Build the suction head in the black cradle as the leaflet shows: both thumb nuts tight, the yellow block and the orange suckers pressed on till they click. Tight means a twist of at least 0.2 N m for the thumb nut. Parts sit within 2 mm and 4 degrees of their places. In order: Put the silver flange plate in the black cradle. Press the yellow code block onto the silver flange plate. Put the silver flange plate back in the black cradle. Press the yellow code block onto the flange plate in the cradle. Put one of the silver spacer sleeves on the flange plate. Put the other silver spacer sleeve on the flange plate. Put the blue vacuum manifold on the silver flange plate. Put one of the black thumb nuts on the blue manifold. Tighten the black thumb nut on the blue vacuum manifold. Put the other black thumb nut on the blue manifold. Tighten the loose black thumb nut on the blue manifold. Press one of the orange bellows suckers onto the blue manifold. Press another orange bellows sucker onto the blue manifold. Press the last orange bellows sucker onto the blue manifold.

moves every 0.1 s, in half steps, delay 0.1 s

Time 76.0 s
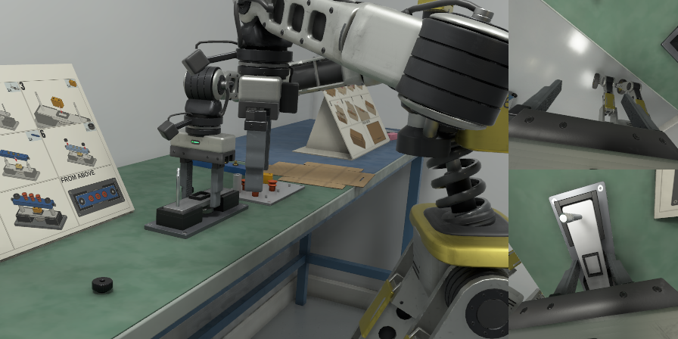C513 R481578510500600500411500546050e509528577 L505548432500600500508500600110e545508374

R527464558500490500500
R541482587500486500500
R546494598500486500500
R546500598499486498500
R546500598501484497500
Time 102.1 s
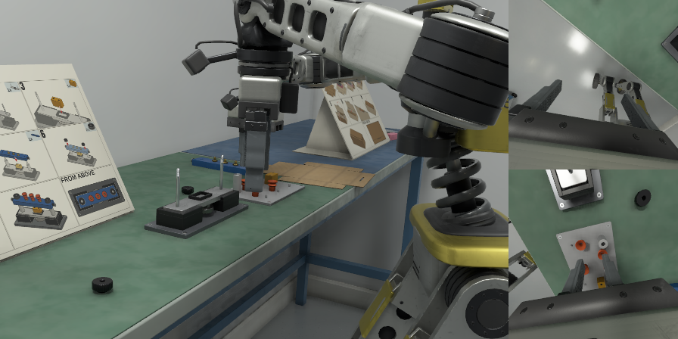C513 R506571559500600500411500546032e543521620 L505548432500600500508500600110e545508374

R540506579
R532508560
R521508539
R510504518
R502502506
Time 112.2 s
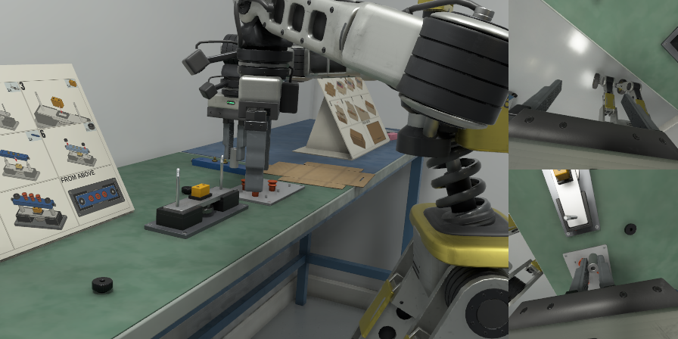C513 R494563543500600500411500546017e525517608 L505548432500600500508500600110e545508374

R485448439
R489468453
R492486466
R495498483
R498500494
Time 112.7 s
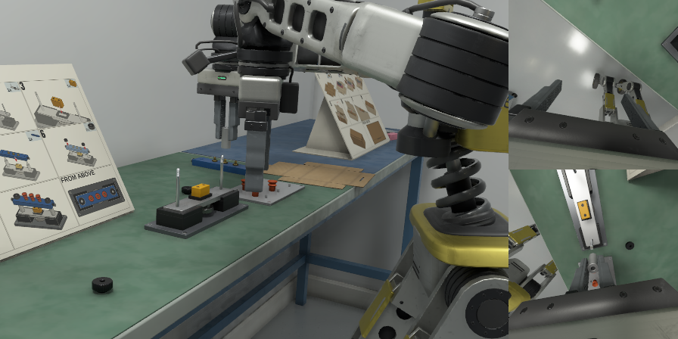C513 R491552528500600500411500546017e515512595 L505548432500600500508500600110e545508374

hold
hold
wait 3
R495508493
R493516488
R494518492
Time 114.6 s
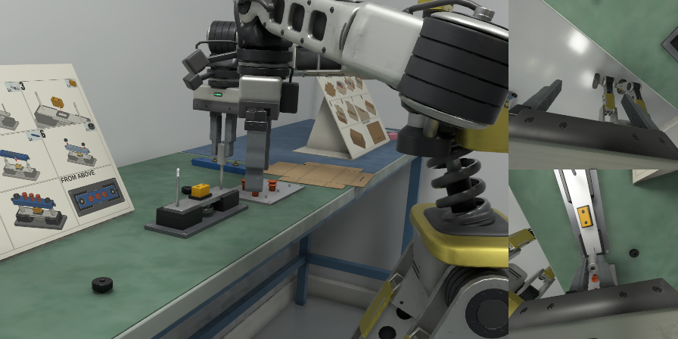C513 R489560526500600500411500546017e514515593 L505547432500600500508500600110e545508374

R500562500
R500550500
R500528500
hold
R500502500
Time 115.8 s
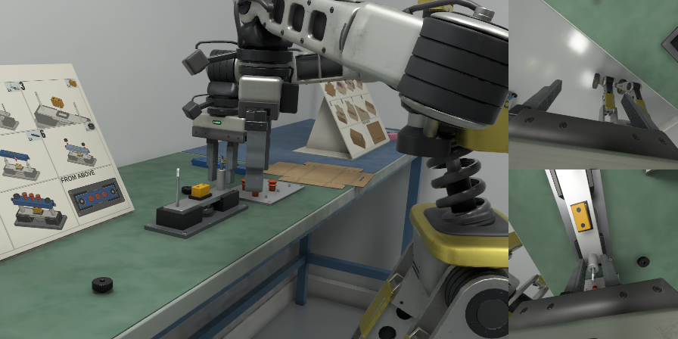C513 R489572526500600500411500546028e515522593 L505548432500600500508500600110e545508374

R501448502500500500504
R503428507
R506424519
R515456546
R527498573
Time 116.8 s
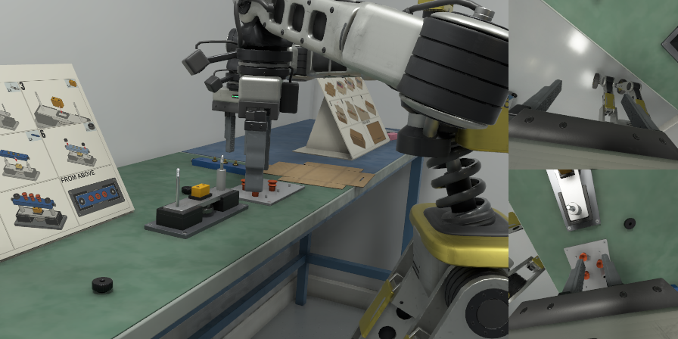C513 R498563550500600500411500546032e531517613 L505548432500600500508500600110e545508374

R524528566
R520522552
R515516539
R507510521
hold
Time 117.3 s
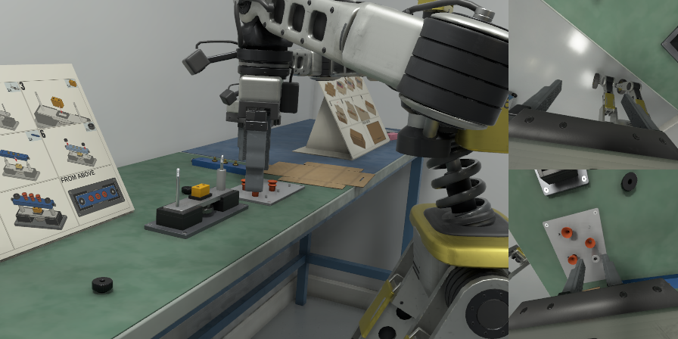C513 R503569565500600500411500546032e548517623 L505547432500600500508500600110e545508374

hold
hold
hold
R498520501500502500500
R496540502
R498546501
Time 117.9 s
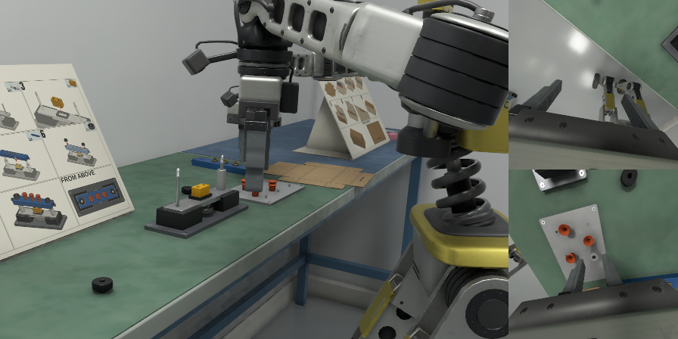C513 R504572567500600500411500546032e548517624 L505547432500600500508500600110e545508374

R500540500
R500524500
R500508500
hold
R500500500500500500468
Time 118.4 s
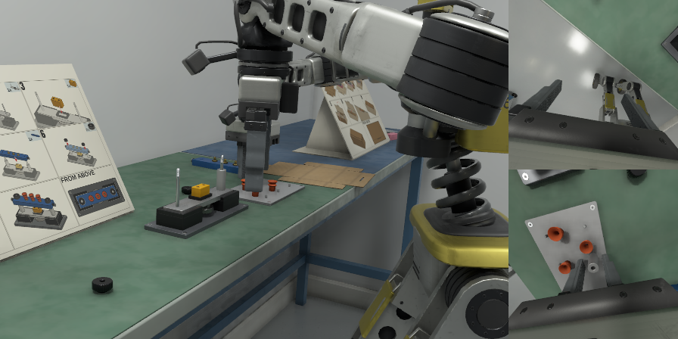C513 R503580567500600500411500546032e548520623 L505547432500600500508500600110e545508374

hold
hold
hold
hold
hold
R498472496
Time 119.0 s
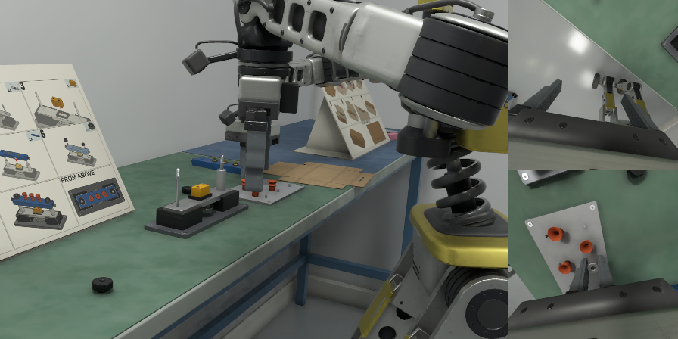C513 R503580567500600500411500546017e549520623 L505548432500600500508500600110e545508374

R495446487
R483436460
R472442434
R465448419
R466450415
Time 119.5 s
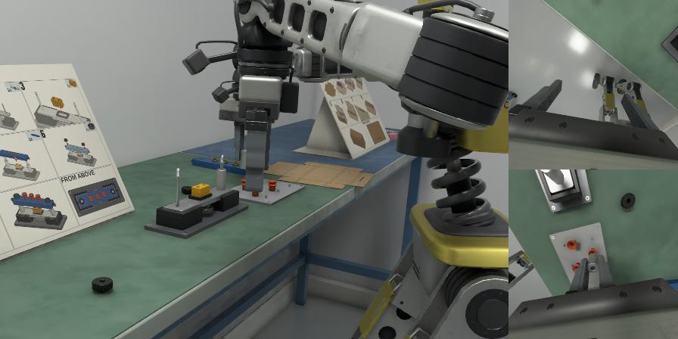C513 R499567557500600500411500546017e540518619 L505548432500600500508500600110e545508374

R465450413e419476432
R463454414e426472427
R462458412e432478422
R462464410
R461474408
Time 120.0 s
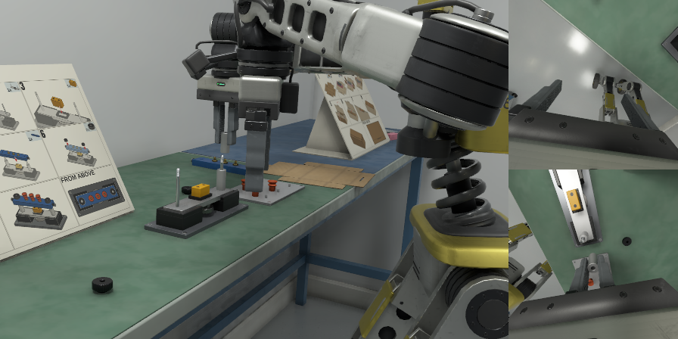C513 R489554533501600500411500546017e518513600 L505548432500600500508500600110e545508374

R459486404
R460492402
R461494404
R462496412
R464498422499500503500
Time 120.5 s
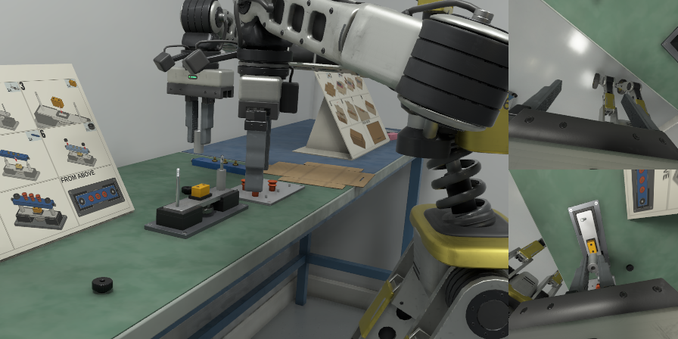C513 R478550507501600500412501547017e506509575 L505547432500600500508500600110e545508374

R472504440
R483508460
R490506481
hold
hold
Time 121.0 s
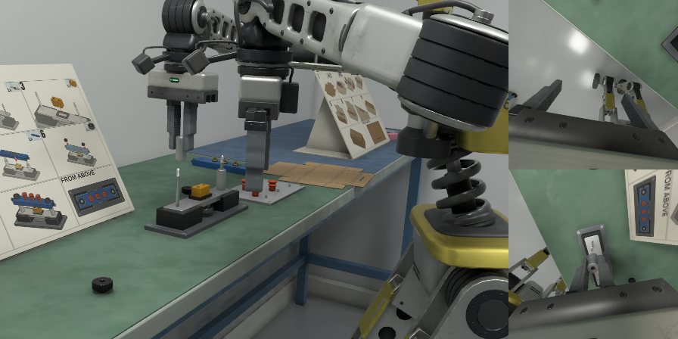C513 R473551495500600500412500547017e503508559 L505548432500600500508500600110e545508374

hold
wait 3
R498508494
R495516489
R498520490
R498518496
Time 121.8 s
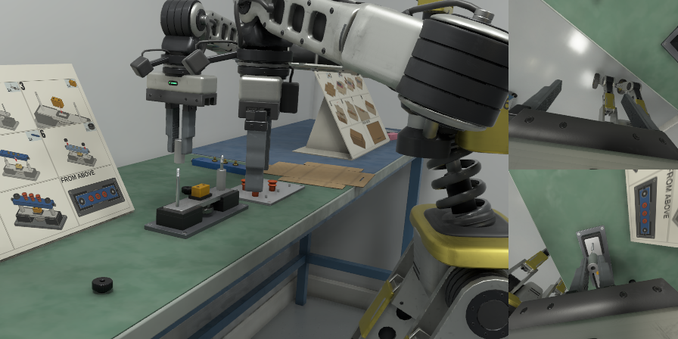C513 R473553494500600500412500547017e503509558 L505548432500600500508500600110e545508374

R500518500
R500518500
R500516500
R500514500
R500510500
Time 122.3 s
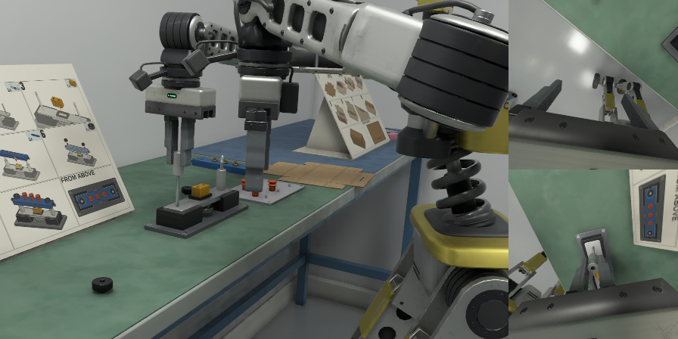C513 R472558493500600500411500547017e503511558 L505548432500600500508500600110e545508374

hold
hold
hold
R500528500
R500556500
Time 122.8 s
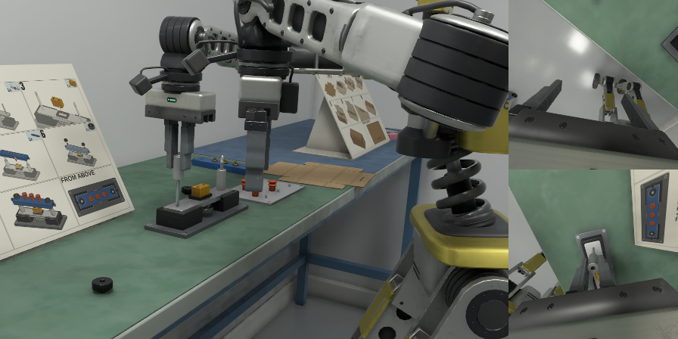C513 R472560493500600500412500547017e503512558 L505547432500600500508500600110e545508374

R500562500
R500548500
R500528500
hold
R500502500
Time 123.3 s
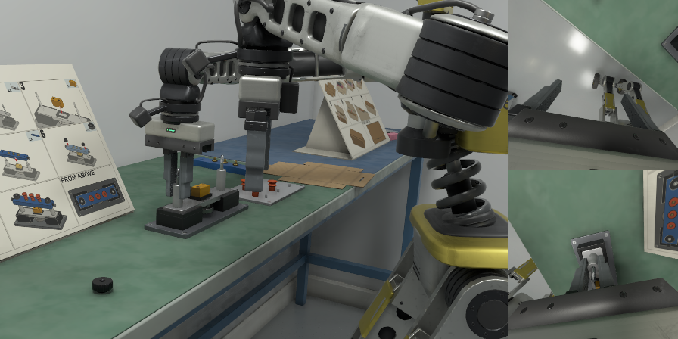C513 R472572493500600500412500547017e504518558 L505547432500600500508500600110e545508374

hold
R500502500500500500515
R500502500500500500511
hold
hold
R501494502500500500526
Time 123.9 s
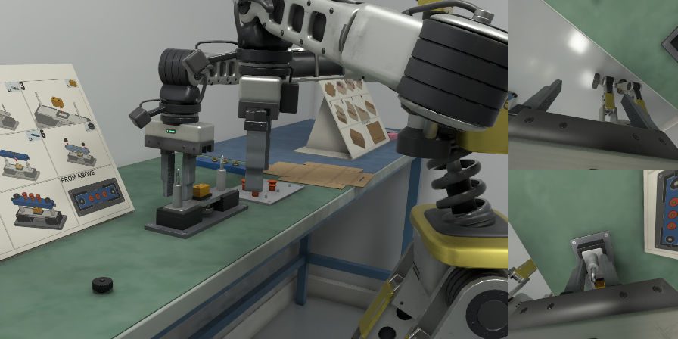C513 R472572493500600500412500547028e504518558 L505548432500600500508500600110e545508374

R501470506500504500500
R502446514500510500500
R505446542500520500500
R509460572502530499500
R511470591500536500500
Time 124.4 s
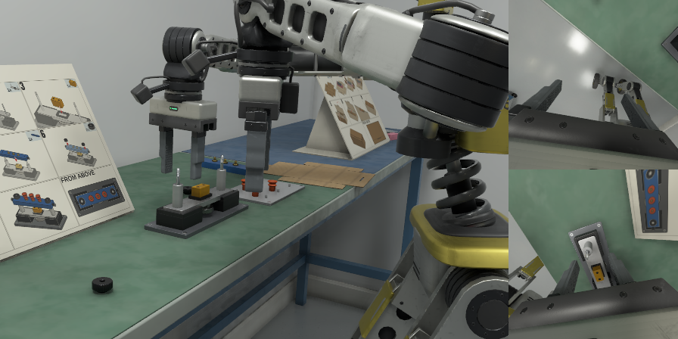C513 R473562500500600500417500556054e504514563 L505548432500600500508500600110e545508374

R511478597500538500500
R513480597499538498500
R513480597501538497500
R511488593502534499500
R510496589500532500500
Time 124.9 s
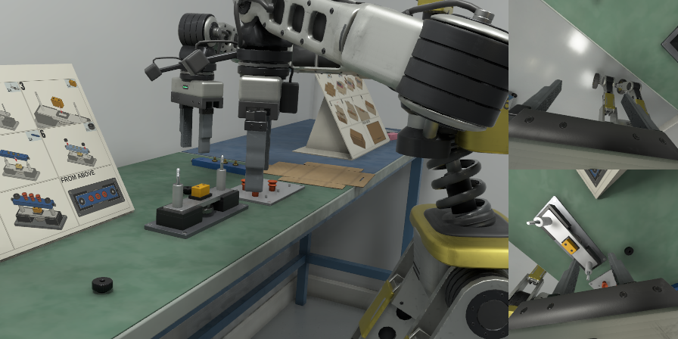C513 R477556526500600500442500581054e510512586 L505548432500600500508500600110e545508374

R511506591500534500500
R511514593502536499500
R512520595501536497500
R513520597499538498500
R514520599500538500500
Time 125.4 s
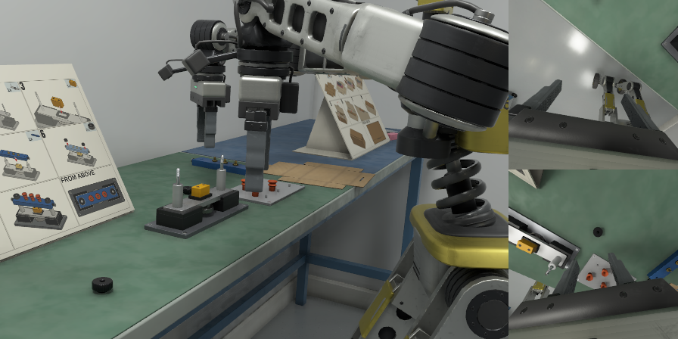C513 R480559551500600500472500596054e523514605 L505548432500600500508500600110e545508374

R512520599502538499500
R511520597502536499500
R511520597500536500500
R512520599500538500500
R512520599500538500500
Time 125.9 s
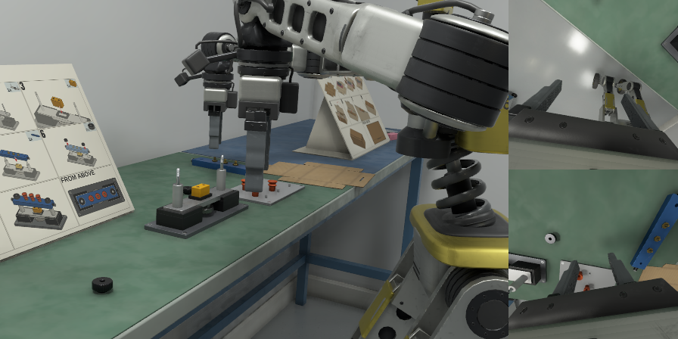C513 R483564578500600500507500600054e540515619 L505548432500600500508500600110e545508374

R512520599500538500500
R514520599502538499500
R512518595502536499500
R509518587500534500500
R509514572500528500500
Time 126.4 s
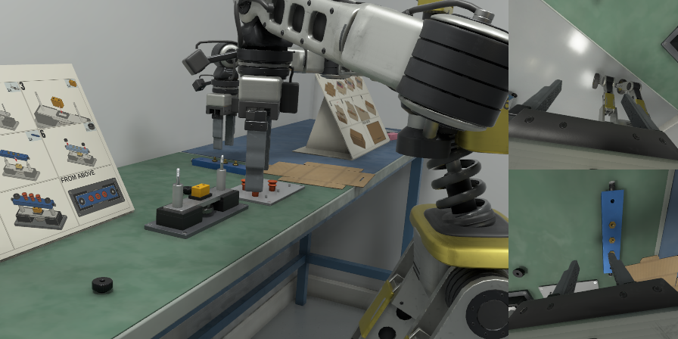C513 R487570605501600500541500591054e554515626 L505547432500600500508500600110e545508374

R508510553501520502500
R503506527
R501502508502502499500
hold
hold
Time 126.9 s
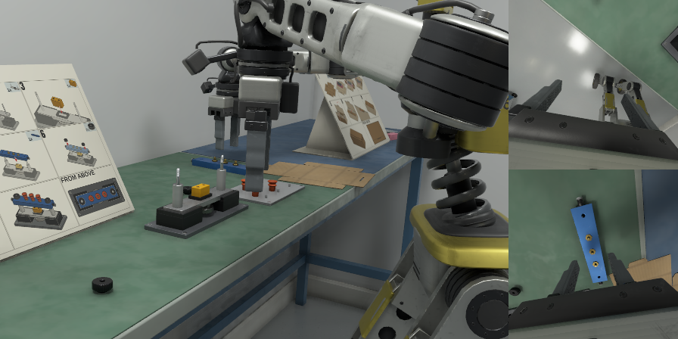C513 R488572614501600500552500585054e559515627 L505548432500600500508500600110e545508374

hold
R497520499500500500497
R496538500500500500497
R496548502
R498546501e495504498
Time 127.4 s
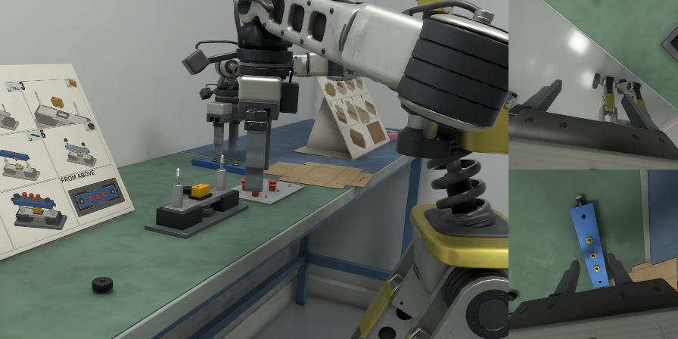C513 R487577614501600500552499585051e558516627 L505548432500600500508500600110e545508374

R500540500
R500532500
R502520499
hold
hold
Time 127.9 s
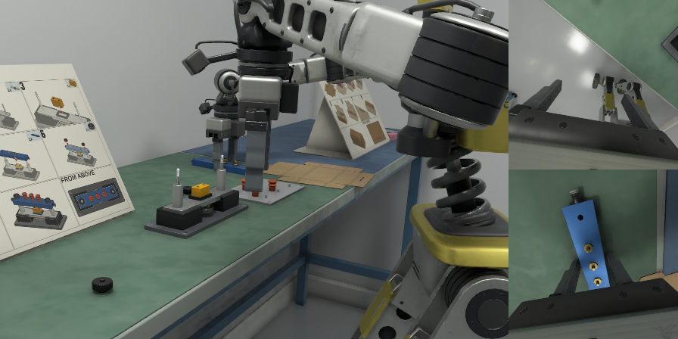C513 R487585614501600500552500585051e557518626 L505548432500600500508500600110e545508374

R500500500500500500460
R498500501500500500460
R500500500500500500460
R500500500500500500490
R500500500500500500490
R500500500500500500490
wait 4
R500476489500498500500
R500454474500492500500
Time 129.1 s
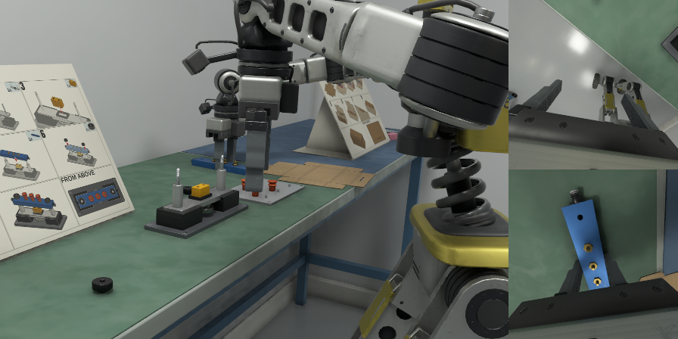C513 R487585614501600500552499585039e557518626 L505547432500600500508500600110e545508374

R498452449499480503500
R501462426498468501500
R500468413500462500500
R500470409500462500500
R499472407500462500500
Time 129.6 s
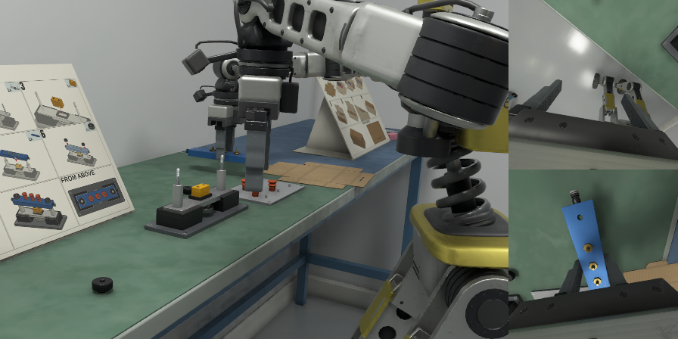C513 R487575599500600500532500595039e554516626 L505547432500600500508500600110e545508374

R500470409500462500500
R500470409500462500500e455494480
R502472408499462498500
R501472406499462498500
R499472407498462501500
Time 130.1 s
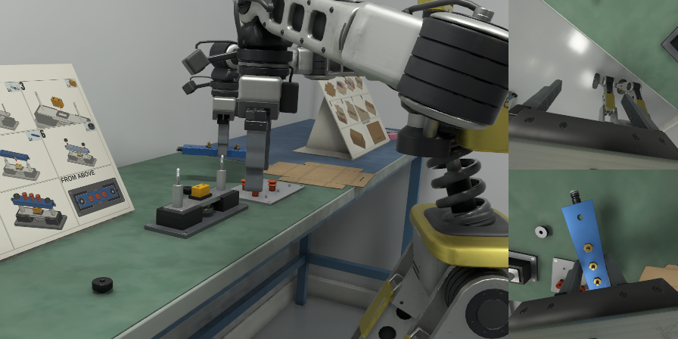C513 R487568574500600500497500600039e542516620 L505547432500600500508500600110e545508374

R500470409498462501500
R500470409500464500500
R499472407500462500500
R500472409500462500500
R501472410498466501500
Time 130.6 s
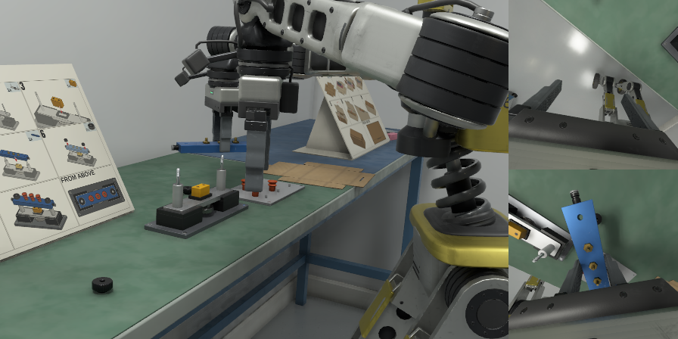C513 R487560549500600500461500592039e526515608 L505548432500600500508500600110e545508374

R502476412498468501500
R501484415500466500500
R501490415500464500500e458488431
R501494410500462500500e461486430
R499492407498462501500
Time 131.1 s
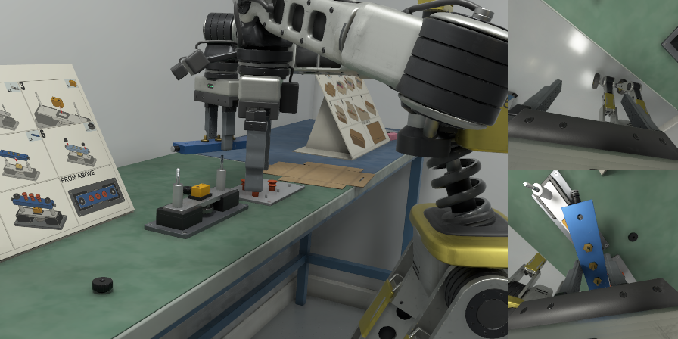C513 R487555525500600500433500575039e512513591 L505548432500600500508500600110e545508374

R502492408498464501500
R502494412498466501500
R501502432500472500500
R499506452500482500500
R499504477500492500500
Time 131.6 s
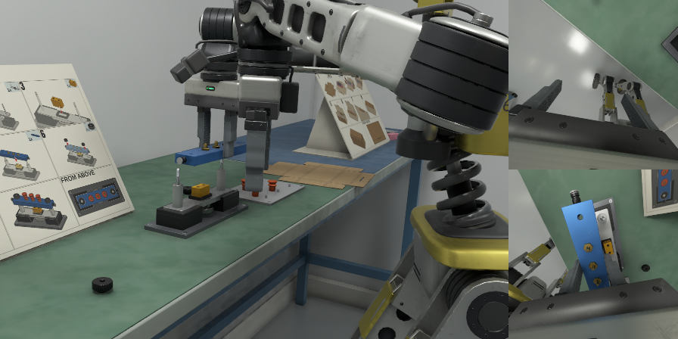C513 R488555501500600500413500549039e505511570 L505547432500600500508500600110e545509374

hold
hold
hold
hold
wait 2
R490500517
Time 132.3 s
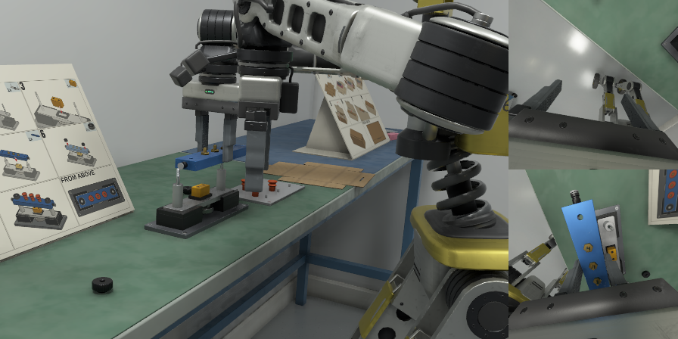C513 R487555498500600500411500546039e504511568 L505548432500600500508500600110e545509374

R480504535
R475506543
R477504542
R482502534
R488504523
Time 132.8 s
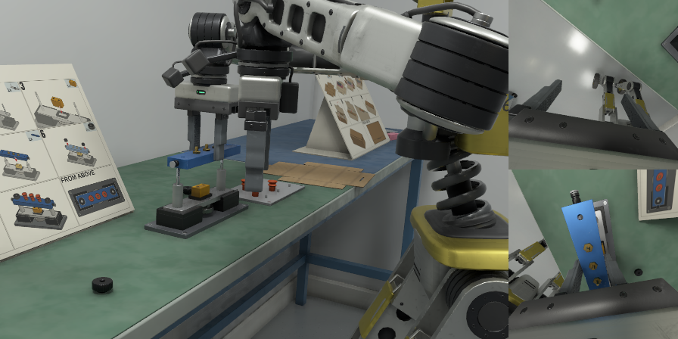C513 R483557507500600500411500546039e506512574 L505548432500600500508500600110e545509374

R494508511
R497512503
R500514500
R499514498
R500516500
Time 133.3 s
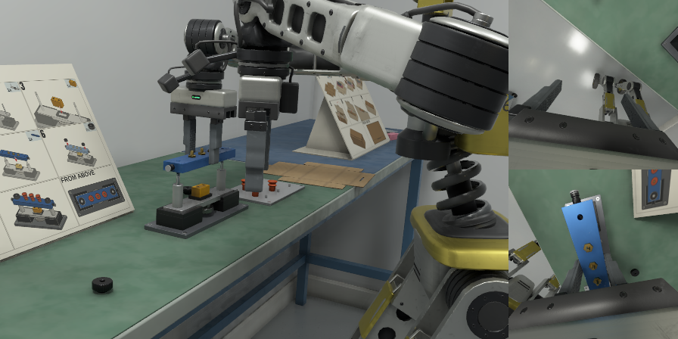C513 R481560510500600500411500546039e506513577 L505548432500600500508500600110e545509374

R500514500
R500508500
hold
hold
hold
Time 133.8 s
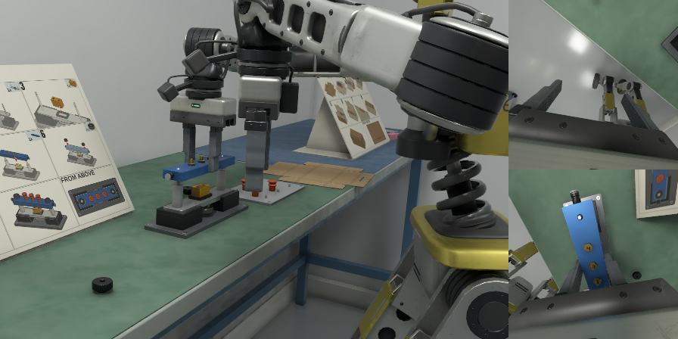C513 R481563510500600500411500546039e507515577 L505548432500600500508500600110e545509374

R500508500
R500518500
R500514500
hold
hold
R500502500498500501514
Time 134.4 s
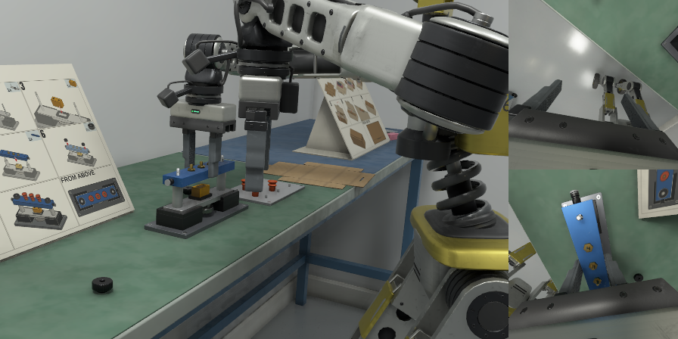C513 R481565510500600500411500546039e507516577 L505547432500600500508500600110e545509374

R500502500498500501511
hold
hold
R503486501 L487508499500492500460
R501460502 L464522496500480500460
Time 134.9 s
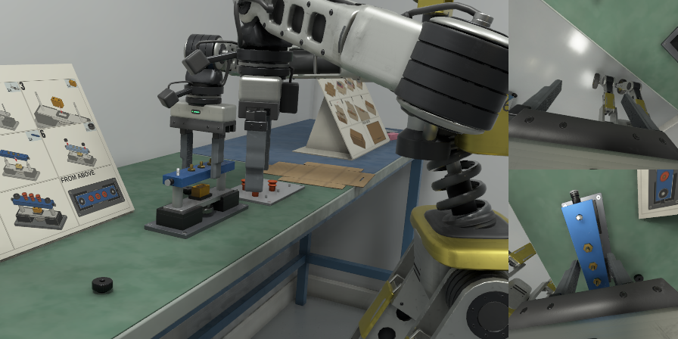C513 R481565510500600500411500546050e507516577 L505548432500600500507500600109e545509374

R508446518 L445532493500470500460
R523450544 L433538491500466500470
R537464571 L431538492500464500500
R542478584 L432538494501462502500
R546488587 L430538493499462503500
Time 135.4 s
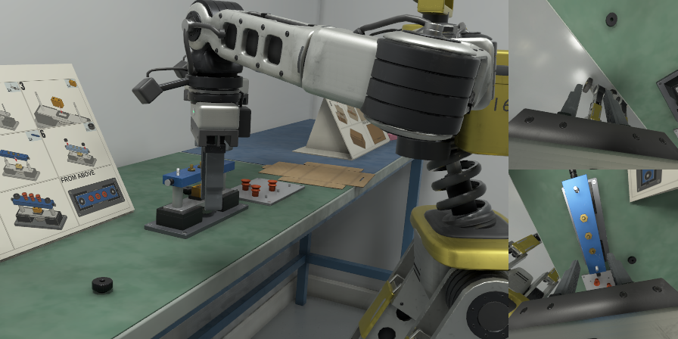C513 R487554521499600499411500546050e510511586 L489557430501600500478500597040e538511377

R548492588 L430540493498462501500
R548492588 L430540493500462500500
R547490591 L430540493501462502500
R547490591 L430540493499464503500e462510527
R547492589 L430538493499464503500e461508530
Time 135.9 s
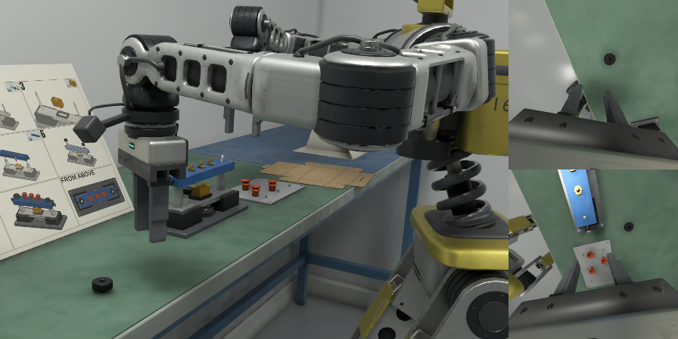C513 R499551545499600499411500546050e525511608 L470568428501600500445500583040e527516383

R547492589 L437534494501466502500
R547490589 L447528494501472502500
R544490583 L466518497501482502500
R541492576 L486508497498492501500
R534492564
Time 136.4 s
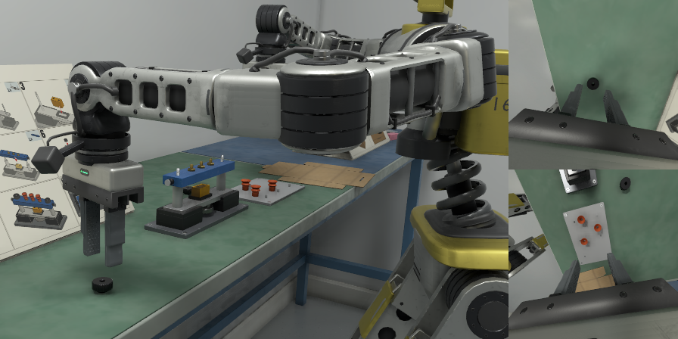C513 R512548568499600499411500546050e551511625 L457576427500600500426500567040e519518390

R526494550502500499500
R516498532
R508500514
hold
hold
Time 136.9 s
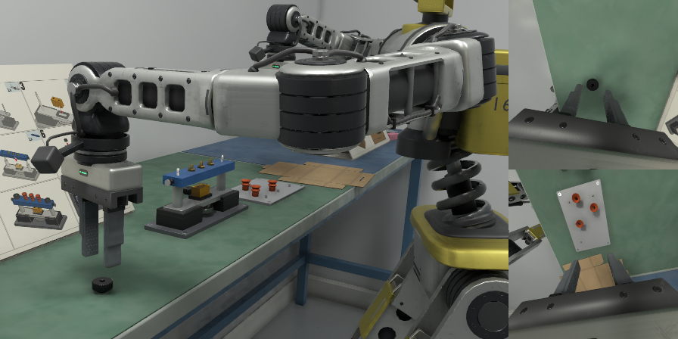C513 R517547578500600500411500546050e565510629 L457576427500600499426500567040e519518391

L503522501
L504542500
L503548501502500499500
L500540500
L500522500
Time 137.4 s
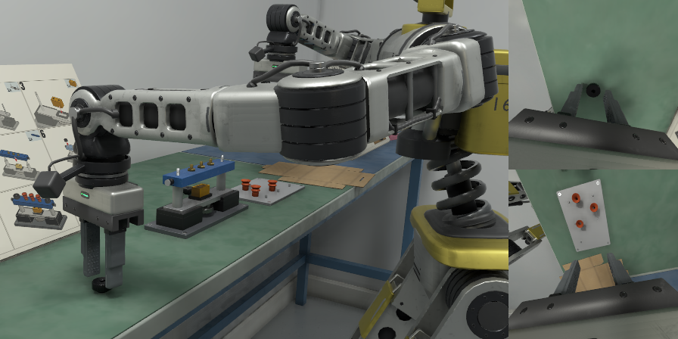C513 R517547578500600500411500546050e565510629 L457582427500600500426500567040e519521391

L500506500
L500500500
L500500500500500500460
hold
hold
hold
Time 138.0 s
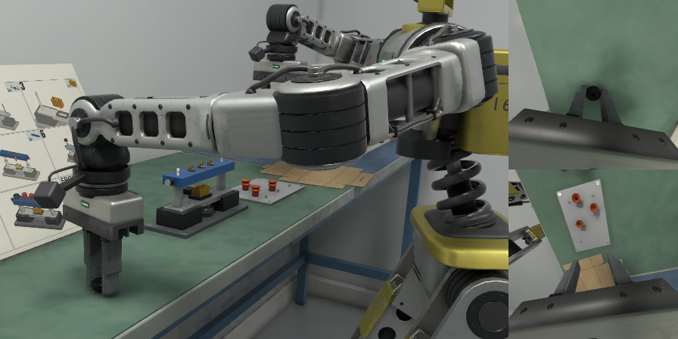C513 R517547578500600500411500546050e565510629 L457585427500600500426500567025e519522391

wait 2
L501476508500498500500
L505454522500496500500
L512446549500488500500
L518454577500480500500e479484518
L521456589500476500500e473484524
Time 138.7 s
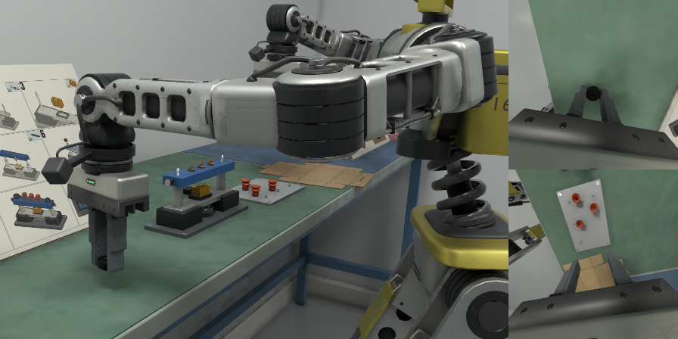C513 R517547578500600500411500546050e565510629 L458578432500600500423500564025e518520392

L521458591500474500500e467484534
L521458591500476500500e466490538
L521460591500476500500e464488544
L521460591500476500500
L521458591500476500500
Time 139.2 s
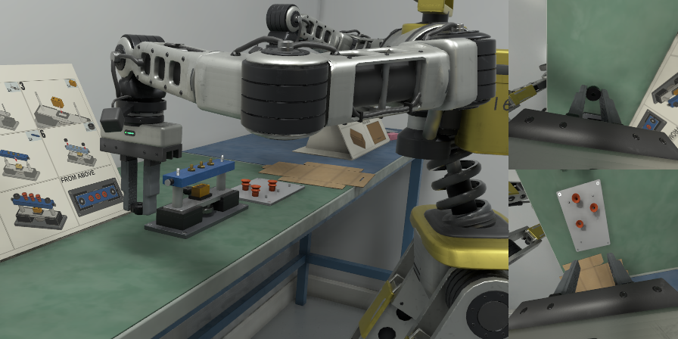C513 R517547578500600500411500546050e565510629 L464566457500600500411500545025e509516401

L521458589502476499500
L521462589502476499500
L519470585500478500500
L518478577500480500500
L514490559500484500500
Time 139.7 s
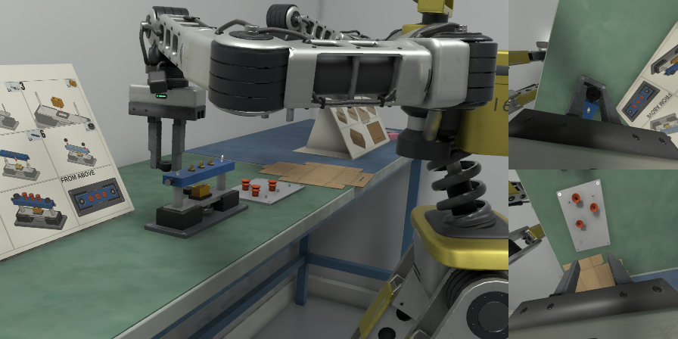C513 R517547578500600500411500546050e565510629 L469556479500600500403500526025e500513417

L510500539500490500500
L504504520
hold
hold
hold
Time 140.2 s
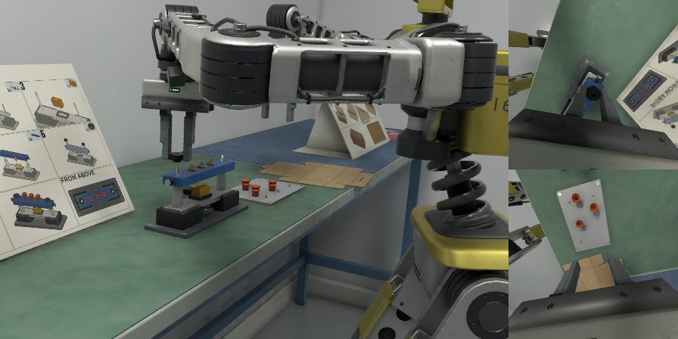C513 R517547578500600500411500546050e565510629 L472555491500600500401500516025e497512425

hold
L502508510
L503518518
L502520514
L500516504
L500514500e501502497
